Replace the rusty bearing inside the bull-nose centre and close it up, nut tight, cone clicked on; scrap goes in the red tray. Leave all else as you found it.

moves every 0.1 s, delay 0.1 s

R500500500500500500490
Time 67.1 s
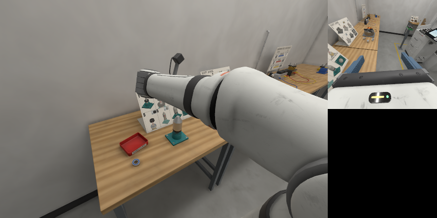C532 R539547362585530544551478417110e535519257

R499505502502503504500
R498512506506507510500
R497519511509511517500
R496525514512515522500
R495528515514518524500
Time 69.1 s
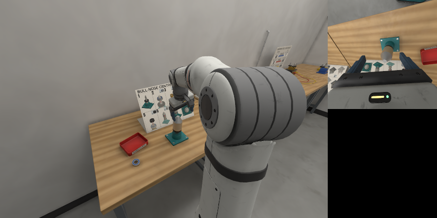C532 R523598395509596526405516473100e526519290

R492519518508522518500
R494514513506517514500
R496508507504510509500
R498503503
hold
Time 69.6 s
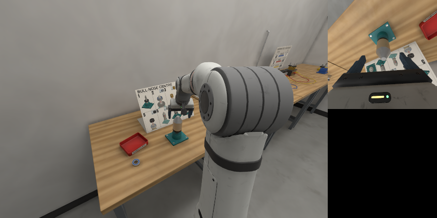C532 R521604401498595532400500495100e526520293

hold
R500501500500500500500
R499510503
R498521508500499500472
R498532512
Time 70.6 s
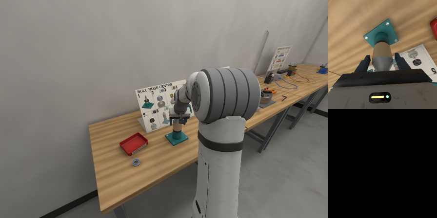C532 R520622407498595532400500494072e526524305

hold
hold
R500500500501500500460
R500500500501500500460
R500500499500500500460
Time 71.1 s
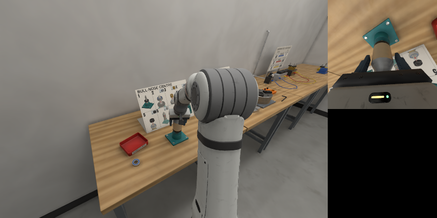C532 R520622407498594533400500494063e526524305

R500500500500500500460
R500500500500500500460
R500500500500500500490
R500500500500500500490
R500500500500500500490
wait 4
R500496500
R500491500
R500483500
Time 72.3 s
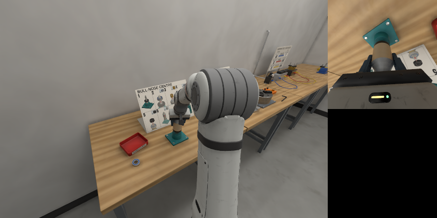C532 R520622407498594533400500494056e526524305

R500475500
R500468500
R500464499
R500466499
R500474500
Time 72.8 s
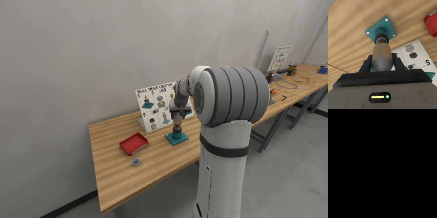C532 R520605407498594533400500494056e526522300

R500485500
hold
hold
hold
R516494502500504500500
R533492505500507500500
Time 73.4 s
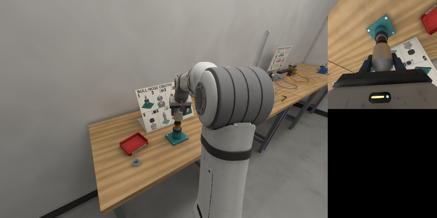C532 R520603407498594533400500494056e527522299

R547495508500510501500
R552502509500511500500
R550515508500510499500
R544528506500509499500
R533541504500507500500
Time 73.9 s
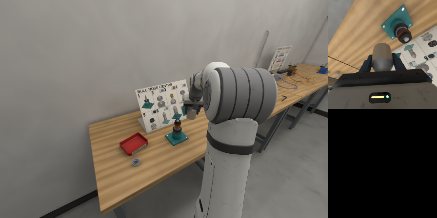C532 R545607412504595532401500512056e533524305

R522549503501504500500
R512553501501502500500
R506553499
R502545499500501499500
R500535499
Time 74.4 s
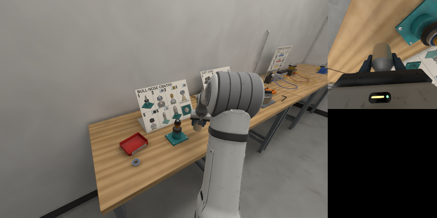C532 R554636413506594532402500518056e537530317

R498521498
R499510498
R500501499
hold
hold
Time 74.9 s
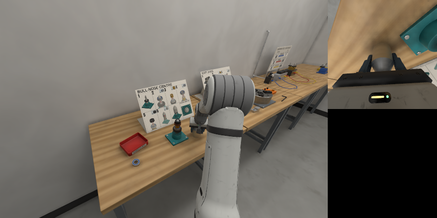C532 R554642413506594532402500519056e537532320

R500501499500500500514
R500501499500500500512
hold
hold
hold
hold
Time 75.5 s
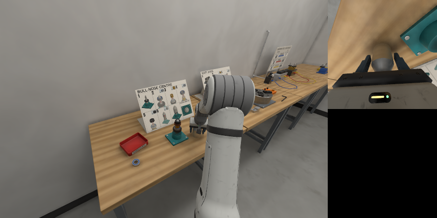C532 R554643413506594532402500519068e537532321

hold
R500500500
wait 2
R498486495499511504500
R496472490498523509500
R494462488497535512500
R491461488496542513482
R487461489496545513500
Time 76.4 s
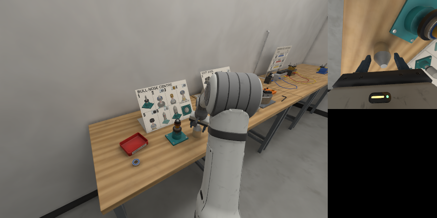C532 R551627408504597525427486567068e535527313

R483460489496545513500
R480462492495544512500
R476465495494543510500
R471469499494542509500
R467472501494542508500
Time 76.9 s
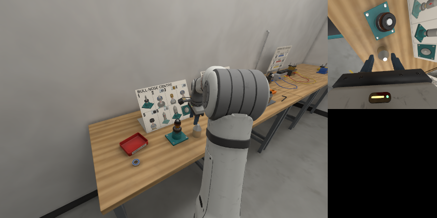C532 R540609405502599515493485599050e531525307

R464478502494541506500
R462487503494541505500
R466506503494542504500
R473522502494542503500
R484530501495536501500
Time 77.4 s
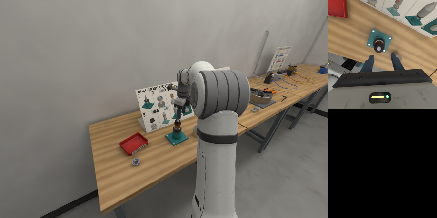C532 R521609406500600502570498572050e526527313

R493528500496527501500
R498519499498515501500
R500509500500505500460
R500502500500500500460
R500500500500499500460
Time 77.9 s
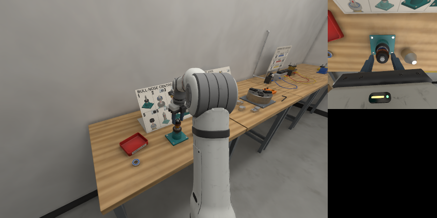C532 R520616406500600500582500557041e525530318

R501500500500500500460
hold
hold
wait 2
R501500499500484500500
R501500499500466500500
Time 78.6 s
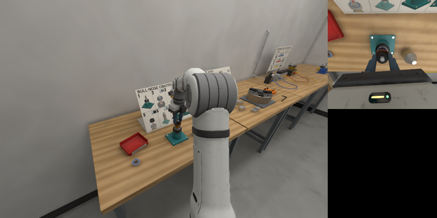C532 R520616406500600500577500564033e525529318

R500500500500453500500
R500500500500446501500
R500500500500443501500
R500500500500442501500
R500500500500443501500
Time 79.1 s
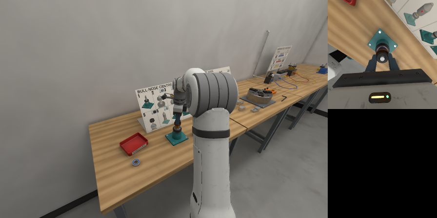C532 R520616406500600500502500600032e525529317

R500500500500443501500
R500500500500443501500
R500500500500443501500
R500500500500443501500
R500500500500443501500
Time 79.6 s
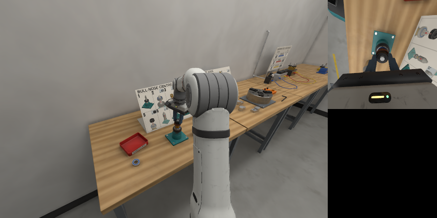C532 R520616406500600500409500542032e525529317

R500500500500443501500
R500500500500443501500
R500500500500443501500
R500500500500443501500
R500500500500442501500
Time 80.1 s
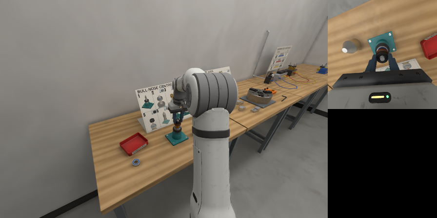C532 R520616406501600500418500443032e525529317

R500500500500442501500
R500500500500443501500
R500500500499443501500
R500500500499443501500
R500500500500443501500
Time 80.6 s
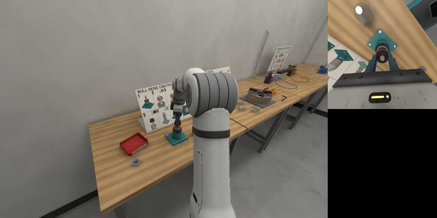C532 R520616406500600500499500400032e525529317

R500500500500443500500
R500500500500444500500
R500500500500452501500
R500500500500463500500
R500500500500479500500
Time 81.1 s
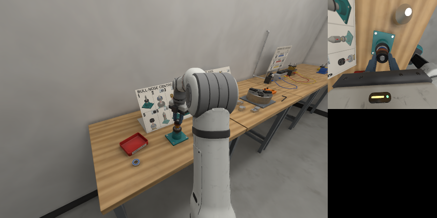C532 R520616406500600500584500446032e525529317

hold
hold
hold
R500500500500500500515
R500500500500500500510
hold
